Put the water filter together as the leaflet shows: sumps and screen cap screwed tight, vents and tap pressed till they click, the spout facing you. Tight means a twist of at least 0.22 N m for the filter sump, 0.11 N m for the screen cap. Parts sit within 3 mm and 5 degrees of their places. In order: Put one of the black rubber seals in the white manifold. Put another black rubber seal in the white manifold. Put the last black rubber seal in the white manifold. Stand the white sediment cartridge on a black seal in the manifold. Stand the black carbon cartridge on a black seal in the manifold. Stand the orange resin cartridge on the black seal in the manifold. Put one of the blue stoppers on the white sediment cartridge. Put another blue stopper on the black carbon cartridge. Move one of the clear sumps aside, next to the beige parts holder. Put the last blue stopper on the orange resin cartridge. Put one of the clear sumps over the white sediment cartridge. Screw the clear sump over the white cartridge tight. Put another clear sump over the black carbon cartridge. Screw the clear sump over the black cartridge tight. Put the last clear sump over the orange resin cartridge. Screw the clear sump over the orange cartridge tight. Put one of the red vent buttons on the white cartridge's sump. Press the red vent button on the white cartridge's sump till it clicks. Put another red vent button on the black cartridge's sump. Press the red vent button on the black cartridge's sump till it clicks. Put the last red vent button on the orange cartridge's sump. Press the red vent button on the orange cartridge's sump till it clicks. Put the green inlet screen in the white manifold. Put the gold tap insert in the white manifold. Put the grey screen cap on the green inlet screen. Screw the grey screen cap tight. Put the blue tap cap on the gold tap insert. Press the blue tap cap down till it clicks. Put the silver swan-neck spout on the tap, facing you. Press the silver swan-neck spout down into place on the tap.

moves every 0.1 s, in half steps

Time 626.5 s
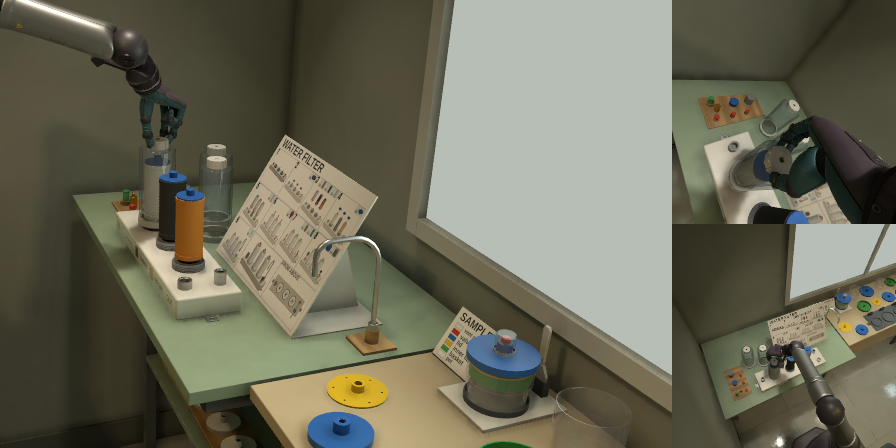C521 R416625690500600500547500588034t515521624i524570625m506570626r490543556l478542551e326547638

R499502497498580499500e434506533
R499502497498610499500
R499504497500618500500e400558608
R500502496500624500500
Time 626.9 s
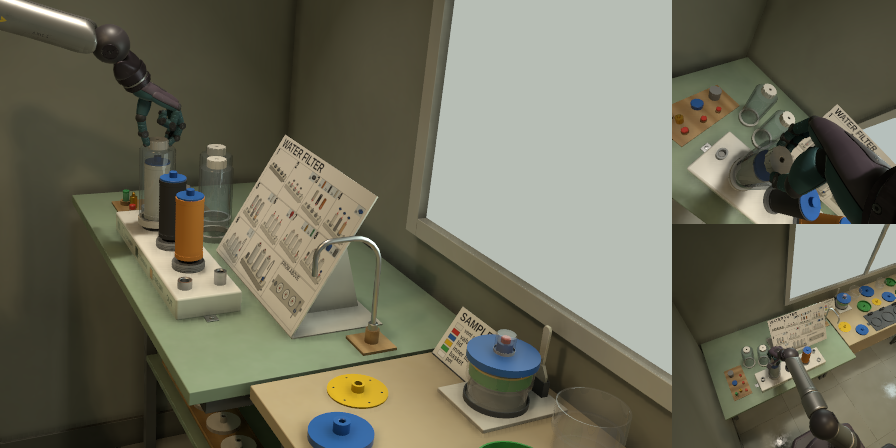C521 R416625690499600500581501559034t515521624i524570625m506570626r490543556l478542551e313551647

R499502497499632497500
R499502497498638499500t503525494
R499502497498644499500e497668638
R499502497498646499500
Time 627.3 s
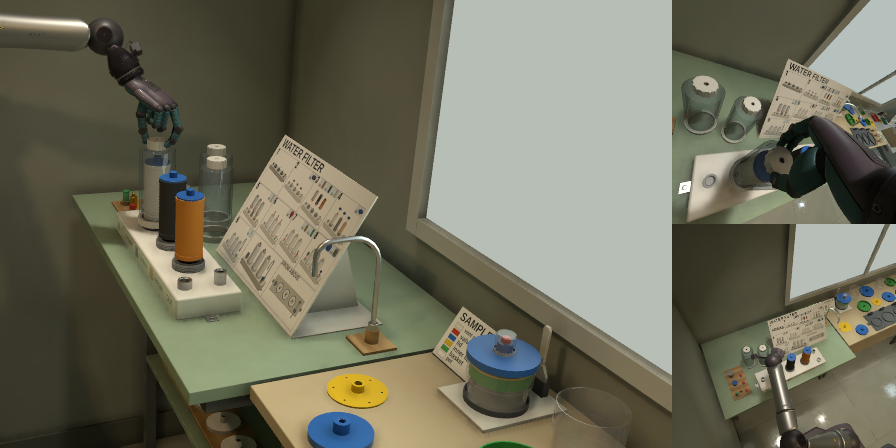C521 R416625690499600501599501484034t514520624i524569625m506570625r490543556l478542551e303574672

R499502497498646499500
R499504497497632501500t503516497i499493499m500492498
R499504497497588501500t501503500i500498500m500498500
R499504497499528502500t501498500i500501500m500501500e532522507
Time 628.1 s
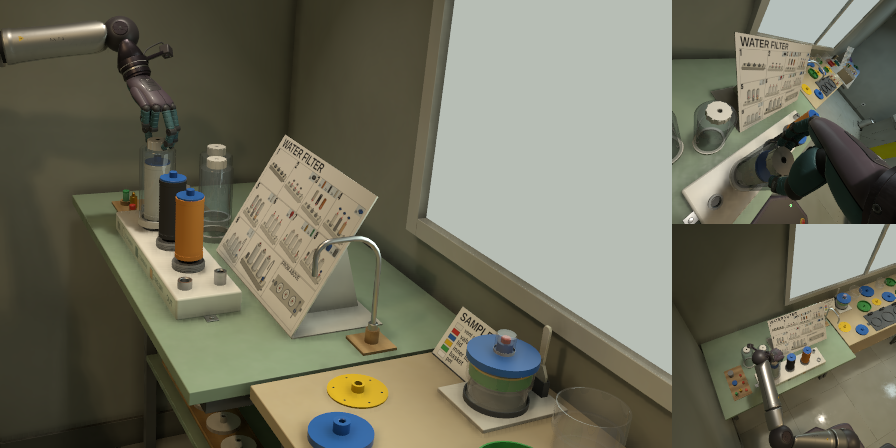C521 R416625690500600501582501443052t514512625i524578626m506580626r490542557l478541552e307584678

R498502495500354500500m500508499r500499504l500498505
R498502495500356500500t500499500l500499504e513342361
R498502495501362498500r500500502l500500503
R497500496502368496500t500501500l501500502
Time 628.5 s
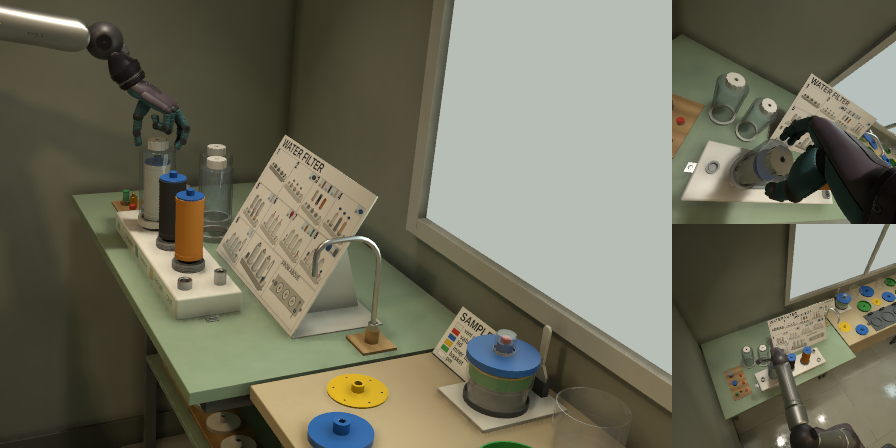C521 R416626690498600499597502525067t515506625i524587626m506588625r490541562l478539557e307558657

R498496499502372496500r500500502e602416361
R498492499504374497500r500500502
R498492499504368497500r500500502l500500501e605488444
R498492499504362500500e612512479
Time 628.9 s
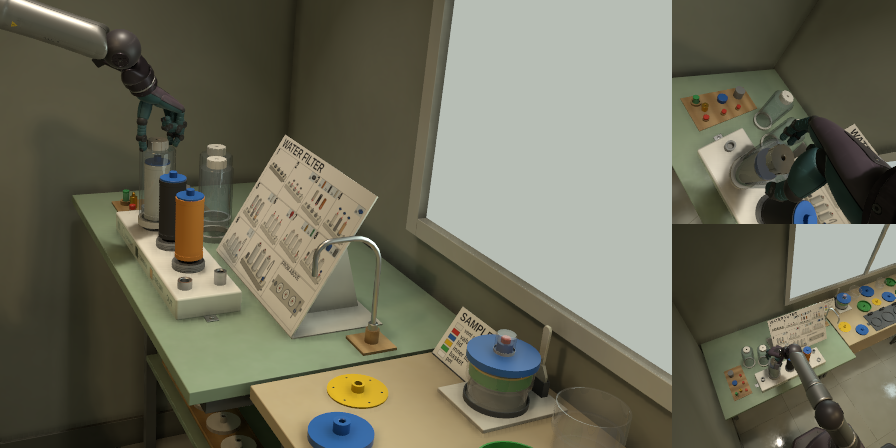C521 R416626690499600498553502585067t515506625i524588626m506588625r490541564l479539559e325548638

R498494499504356500500r500499501e620534503
R499494497504354500500m500499500r500499501
R500496496504354502500t500511500i500489500m500488500
R500496496504354502500e624582530
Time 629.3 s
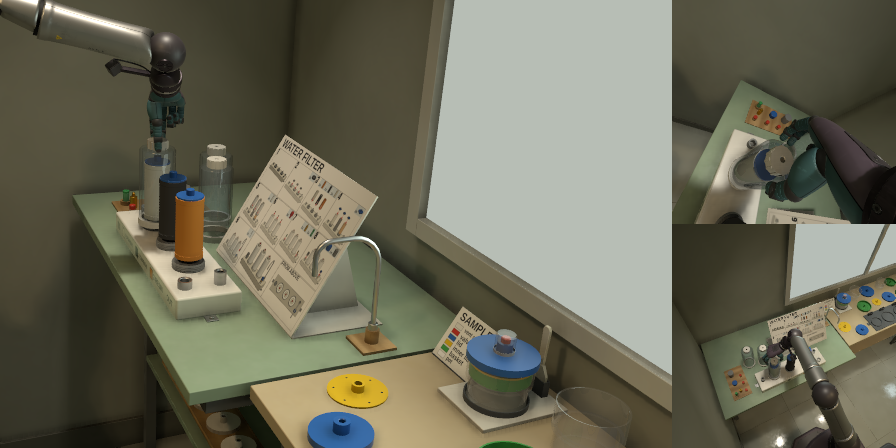C521 R416625690501600498470502596062t515508625i524585626m506585625r490540566l478539559e345555640

R501498494503384504500t500510500i500489500m500488500
R499498493503432504500t500510500i500488500m500488500
R498498495503502504500t500510500i500494500m500495500
R498498495502570501500m500495500
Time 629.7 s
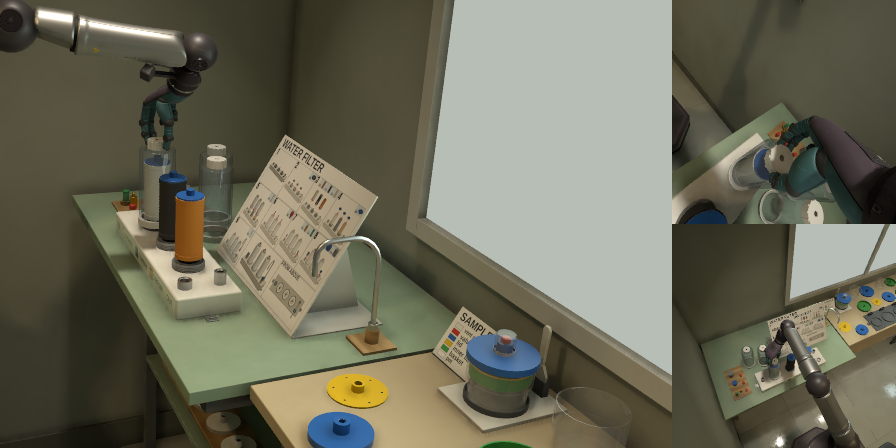C521 R416626690501600500430501572036t515521625i524572626m506571626r490540566l478539559e356563643

R498498495500616500500t501504499i499495499m500497499e411434477
R497498496500636500500t503513496i498490497m500492497r500500498l500500498
R497498496500644500500t504523493i498486496m500488495r500500497l501500497
R498498495503646499500t505524493r500500497e378448480
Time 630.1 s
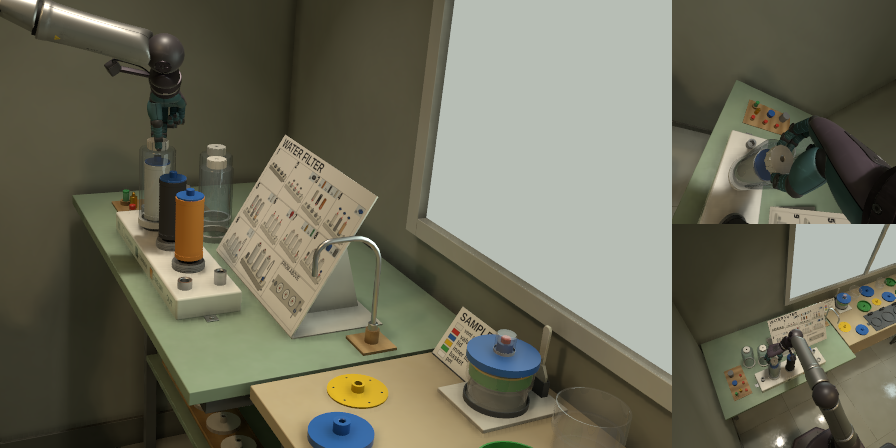C521 R416626690500600499497501600034t513521624i524570625m506570625r490540564l479539558e339551638

R498498495501640498500t505526493i498486497m499488496r500500497l501501498
R497498496501632498500t506525493r500500497l501500498
R497498496501626498500l500500498e396510550
R499500497501622498500m500487496r500500497l500500498
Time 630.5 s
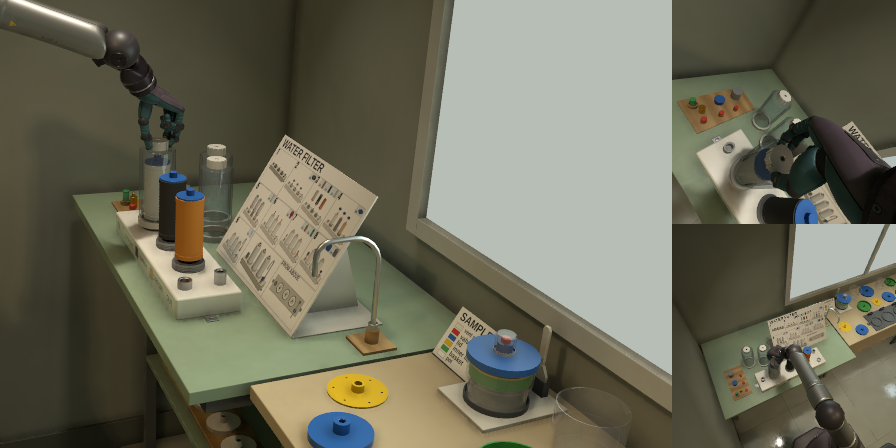C521 R416626690499600500571501571033t514522624i524571626m505570625r490540561l479540555e320547640

R498500499499622497500e392580631
R498498499496628498500m500488496r500501497l500501498
R497496501496636498500
R499496502497642496500
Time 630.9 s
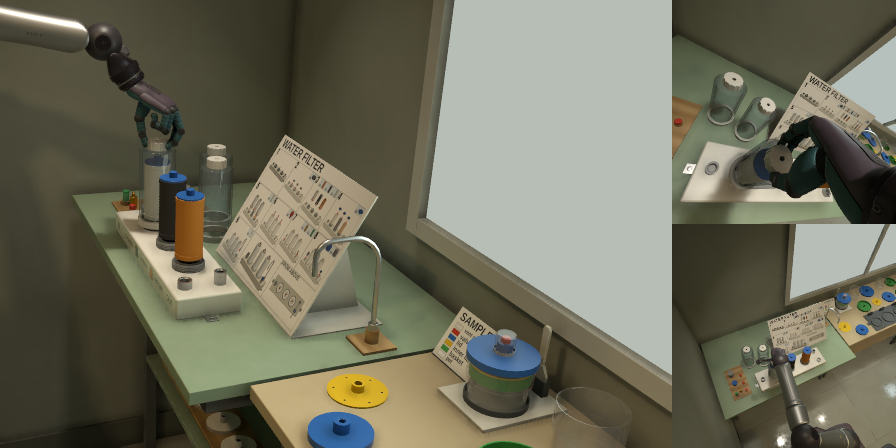C521 R416626689498600500599502513033t515522624i524571626m506569625r490540558l479541553e304564663

R499498502499644497500t503524494m500490497r499501499l500501498e523660622
R499498502498646499500
R500498500498642499500t504520495i499489497m500491497
R500498500497606501500t503509499i500496499m500496499l500500501
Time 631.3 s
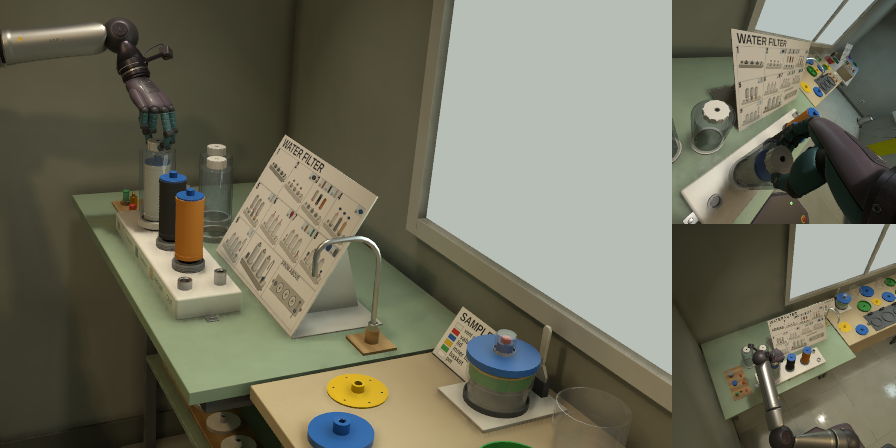C521 R416626690500600501567501426034t512521624i524570626m505569625r490541556l478542551e312588681

R500498500497554501500t502499500i500501500m500500499r501499501
R500498500499482502500t502497500i500503500m500502500e487498500
R500498500499418502500t502496500i500505500m500504500
R498498499500376500500t503488500i500514500m500514500r500500502l501498502
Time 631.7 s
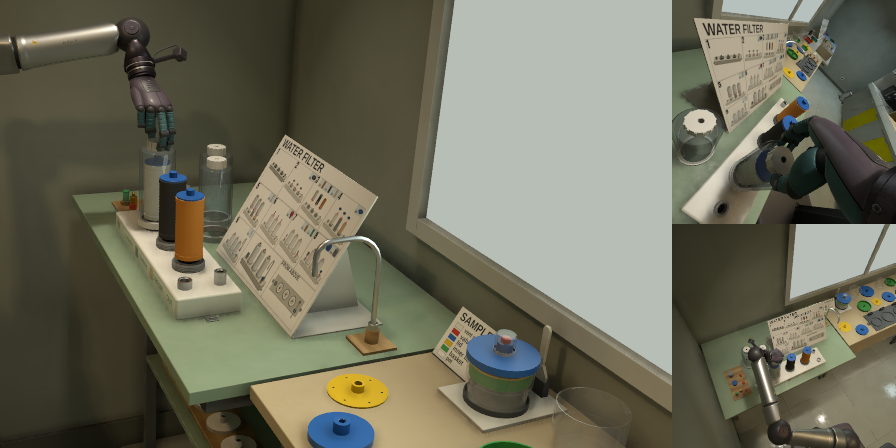C521 R416626690500600500563501423040t513518624i524573626m505572625r491541557l478542552e313589681

R497498496500360500500t502487500i500515500m501519499r499501504l500499502
R498500495499356497500t501491500i500510500m501513500r499500504l501497504e449364402
R498500495499356497500m501504500l500499505
R497502496501360498500r500500502
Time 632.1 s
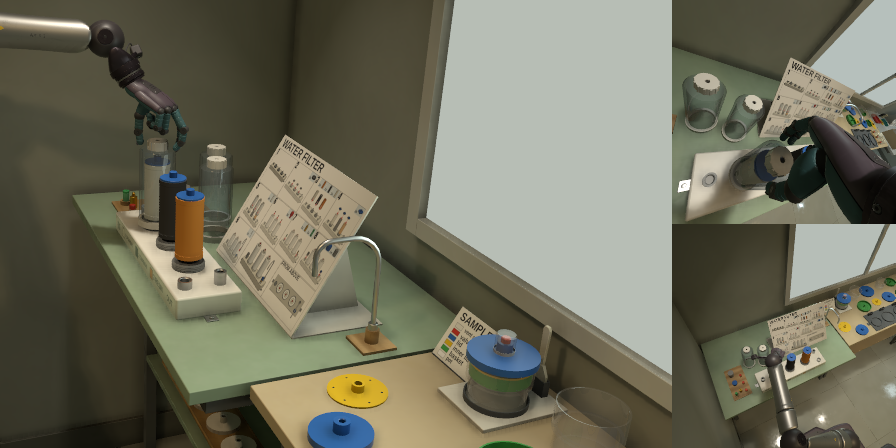C521 R416626690499600500600501496067t515506624i524587626m506589625r490541562l479539556e303567666

R497500496501366498500r500500502l500501503e582368340
R498498499501372498500r500500502l501500502
R497494501502376496500r500500502
R497490501504376497500r500500502e602474424
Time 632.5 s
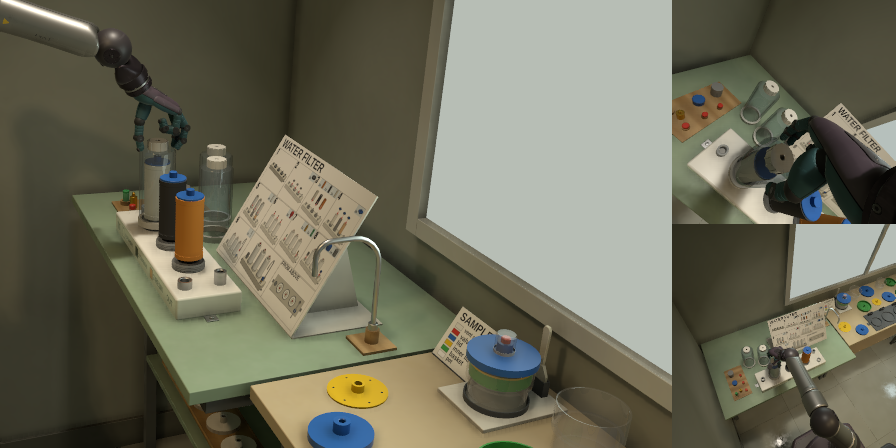C521 R416627689499600498574502567067t515506624i523588626m507588625r490541564l479539559e319548641

R497492501505368498500e604502463
R498492499504360500500e613526495
R500494500504354500500e623546514
R501496498504354502500t500507500i500494500m500493500
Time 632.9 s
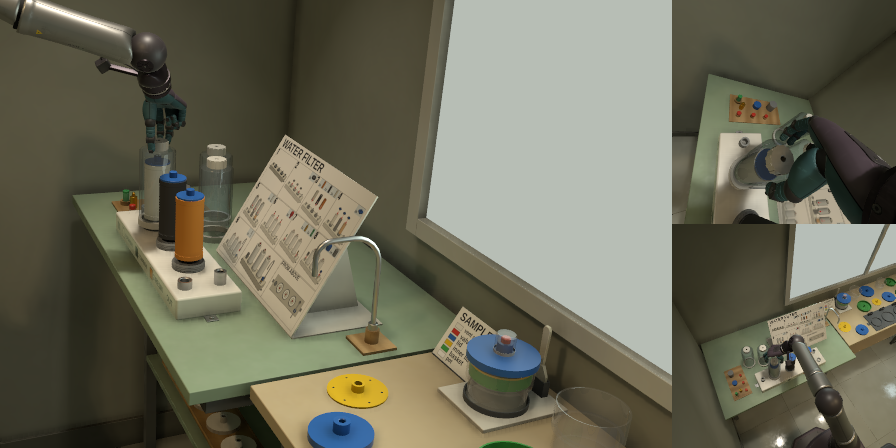C521 R416626690501600498503502600067t515506624i524587626m507588625r490541565l479539560e337551638

R499498497504354502500t500512500i500489500m500488500
R500498496503366504500t500512500i500489500m500488500
R499498493503408504500t500511500i500488500m500488500
R499498493501454503500t500510500i500489500m500490500
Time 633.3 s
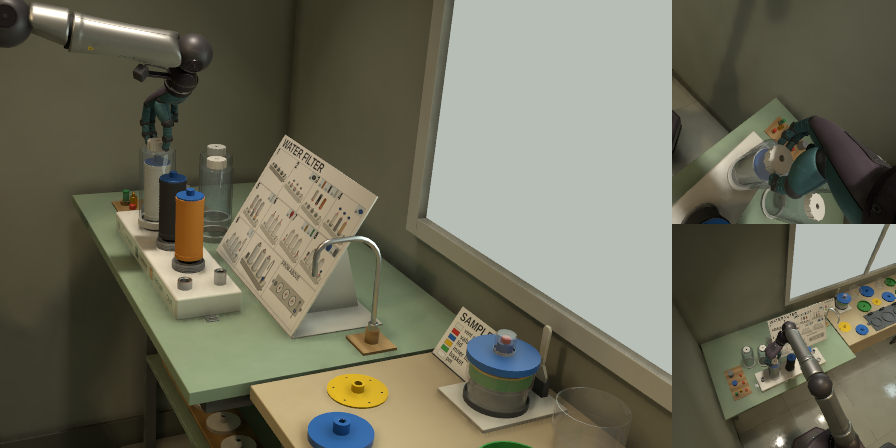C521 R416626691501600500436501577044t515517624i524576626m507576625r490541565l479539560e356562641

Rt500508500i500494500m500495500
Rt500503499i499496499m500498499
Rt501513497i499492498m500494498r500500498l500500498
Rt503522494i498487497m499489496r500500497
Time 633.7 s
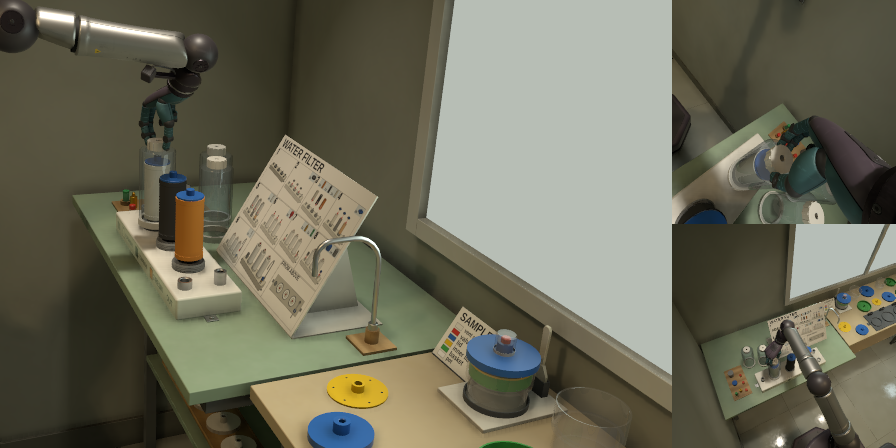C521 R416626690500600500427500569035t514521624i524571626m506571625r490541564l479539559e357563642

Rt503524493i499486496l501500497
R500498496500510500500t503526493i498484496m499486496r500500497
R499498497500552500500r500500497l501501497e462470494
R499498497500596500500m500486495
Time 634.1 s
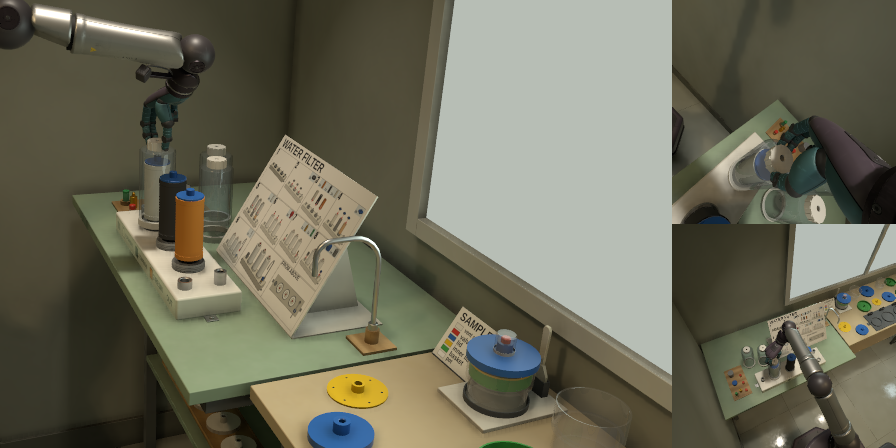C521 R416626690500600500440500580033t514522624i524571626m506569625r490541561l479539555e355562641

R500498496500630500500t504525493m500487495r500500497l500500498
R500498496500642500500t503524494i499486497m500489496l500500498e383432474
R498498495501644498500
R497498496501642498500t503522494r500501498l500501498
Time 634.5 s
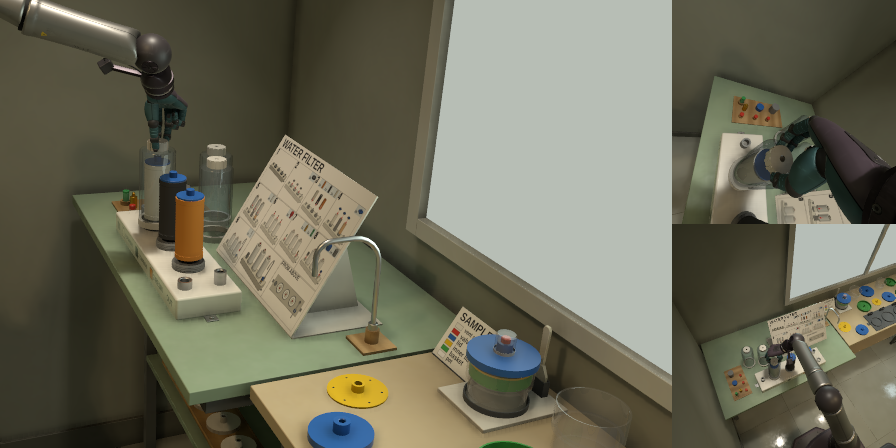C521 R416626690499600499508501600033t514521624i524570626m506569625r490540558l479540553e337550637

R497500496501634498500t504521495i498488497m500490497e388474503
R497500496501626498500t504520495
R497502496498620499500m500490497r500501499l500501499e397522569
R499502497498618499500t504519496
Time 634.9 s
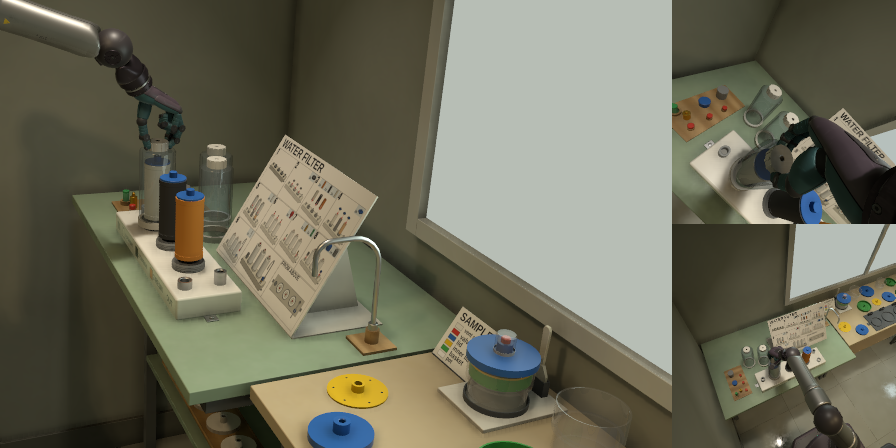C521 R416626690499600500582501558034t514522624i524571626m506570625r490542557l478541552e319548640

R498500499498622499500t504519495r499501499l500501499e397594645
R498498499497630496500
R497498501496638498500t502522495r500501499
R497498501496642498500t502524494
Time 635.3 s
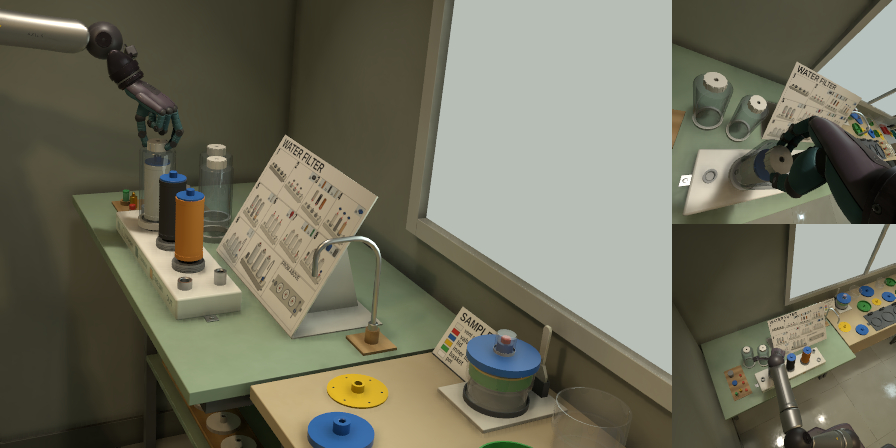C521 R416626690499600501599501483034t514521624i524570626m506569625r490543556l478542551e303566666

R499498502498644499500t503524494i498488497r500501500e542654611
R500500500496646498500t505523494
R500500500496632500500t504515497i499492498m500493498
R500500500497588501500t501503500i500498500m500498500
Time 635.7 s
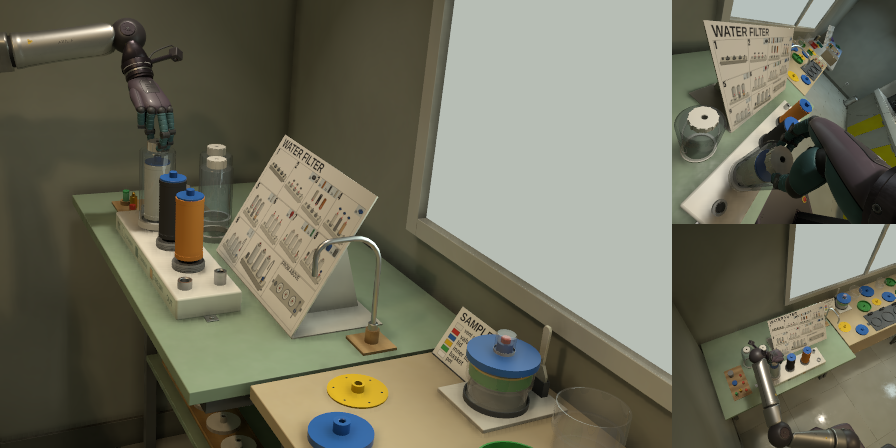C521 R416626690500600500555500416034t512520624i524570626m506569626r490543556l478542551e313589681

R500500500499526502500t501498500i500502500m500501500
R500498500499454502500t502497500i500504500m500503500
R497498501499398502500t503495500i500508500m500508500r500499501l500500501e413446476
R496498498500368500500t503484500i500517500m500518499r500498504l500499504
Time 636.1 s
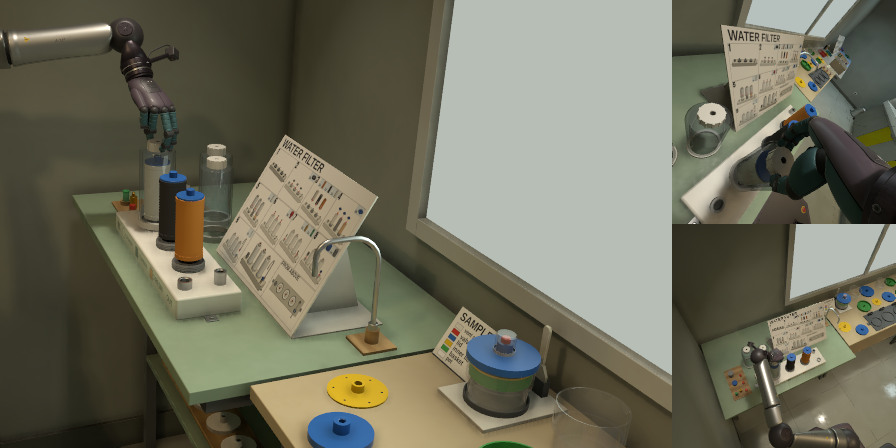C521 R416626690499600501576501435046t513515624i524576626m506576626r490542557l478542551e312587680

R496500495500358500500t502488500i500514500r500499504l500499503
R497502496499356497500t501493499m500509499r500499503l501498505
R497502496499356497500t501500500m500501500r500497504l500500503
R498502499499364497500t500501500r500498504l500500503e560356342
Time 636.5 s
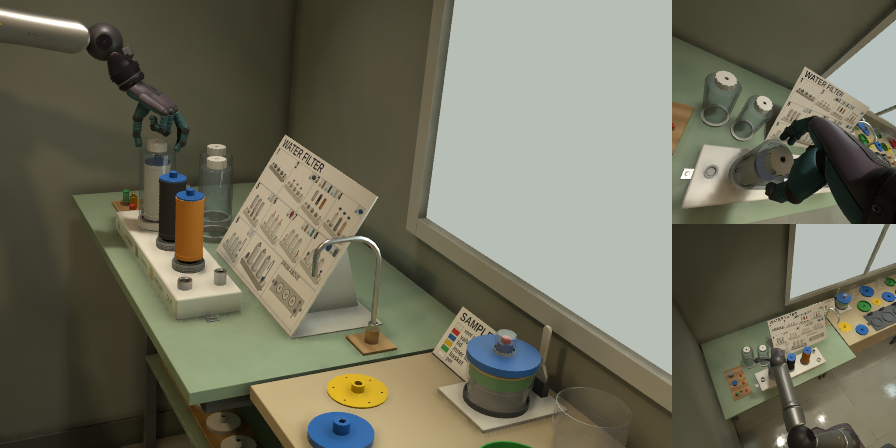C521 R416627690498600500599502515067t515506624i524588626m506588625r490539562l478540557e305563663

R498500499501372498500l500500502
R498496499502376496500r500500502e599424368
R497492501504378497500i500499500r500500502
R496490500504374497500l501500501
